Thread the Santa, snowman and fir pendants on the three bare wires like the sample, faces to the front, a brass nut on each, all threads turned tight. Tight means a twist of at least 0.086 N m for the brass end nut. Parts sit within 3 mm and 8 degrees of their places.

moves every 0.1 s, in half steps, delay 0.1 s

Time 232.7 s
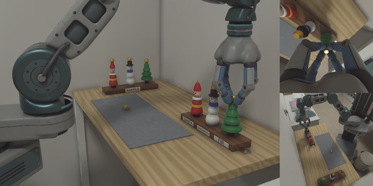C517 R562557427500600500521500402014t500483656i517500657m500516657r484500657e492482410

R500498500500610500500
R500498500500608500500
R500498500500602500500t500505498i492500496m500492496r509500496e497500505
R500498500500566498500t500502500i497500499m500497499r503500499
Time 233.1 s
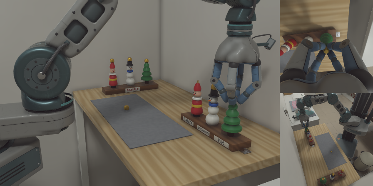C517 R561557427500600500445500417014t500483656i517500657m500516657r484500657e492482413

R500498500500526500500t500499500i501500500m500501500r499500500
Rt500497500i503500500m500503500r497500500
Rt500496499i503500499m500503499r497500499
hold
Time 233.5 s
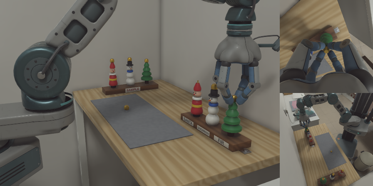C517 R562557427500600500422500437018t500482657i518500657m500518657r482500658e491482413

Rt500499500i502500500m500502500r497500500
Rt500499501i502500501m500502501
Rt500499501i502500501m500502501
Ri502500501m500502501r498500500
Rt500499500
hold
Rm500501500
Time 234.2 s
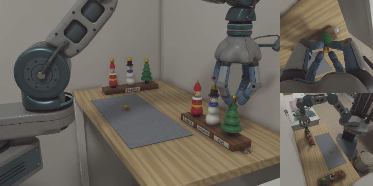C517 R561557427500600500423500437026t500477657i522500657m500522657r477500657e491482413

hold
R500500500500476500500
R500500500500434500500
R500500500500402500500
R500500500500392500500
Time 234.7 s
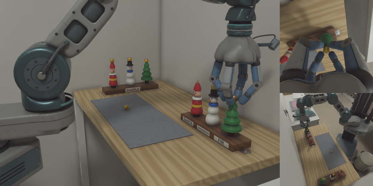C517 R562557427500600500446500416027t500477657i522500657m500523657r477500657e492482413

R500498500500390500500
R500498500500390500500
R500500500500390500500
R500500500500390500500e503502481
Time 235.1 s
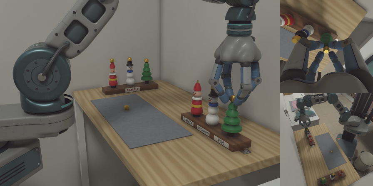C517 R562557427500600500512500401027t500477657i522500657m500523657r477500657e492482411

R500500500500390500500
R500500498500390500500
R498500500500390500500
R498500500500390502500
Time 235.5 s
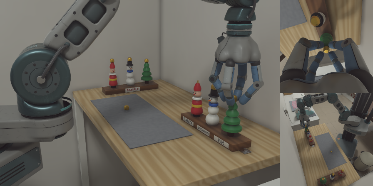C517 R561557427500600500585499448027t500477657i522500657m500523657r477500657e492482408

R500500500500390502500
R502500500500390500500
R500500500500390500500
R500498500500392500500
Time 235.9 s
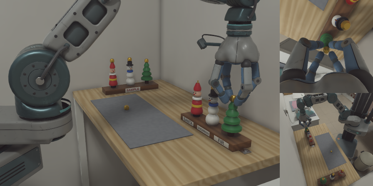C517 R561557427500600500599500516027t500477657i522500657m500523657r477500657e493483406

R500500500500392500500e503510487
R500500500500390500500
R500500500500390500500
R500498502500390500500
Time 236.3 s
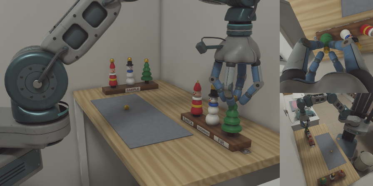C517 R562557427500600500550500587027t500477657i522500657m500523657r477500657e493484404

R498500500500390500500
R500500498500390500500
R500500500500390500500
R500500502500390500500
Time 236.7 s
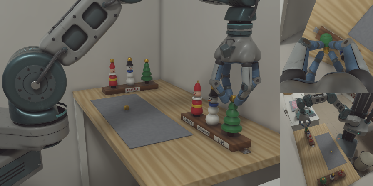C517 R561557427500600500472500596027t500477657i522500657m500523657r477500657e494485402

R500500500500390500500
R500500500500390498500e502510491
R500500500500392498500
R500500500500392500500
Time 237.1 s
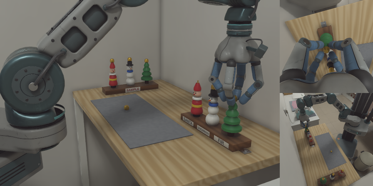C517 R562557427500600500412500547027t500477657i522500657m500523657r477500657e494487401

R498500500500414500500
R500500500500456500500
R500498500500488500500
hold
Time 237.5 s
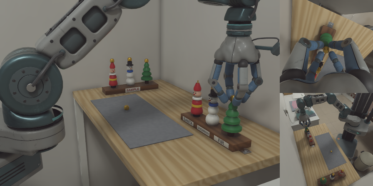C517 R561557427500600500400500500027t500477657i522500657m500523657r477500657e494488400

R500500500t500504500i495500500m500495500r504500500
hold
Rt500504500i495500500m500495500r504500500
Rt500504500i495500500m500495500r505500500
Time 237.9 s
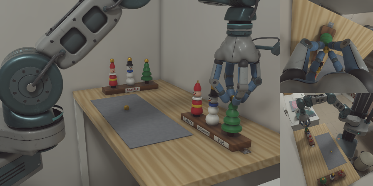C517 R561557427500600500400500500020t500481657i519500657m500519657r480500657e494488401

Rt500504500i495500500m500495500
Rt500500501i499500500m500499500r505500500
Rt500502499i496500498m500496498r503500498
Rt500505497i491500495m500491495r508500496
Rt500507496i488500494m500489494r510500494
hold
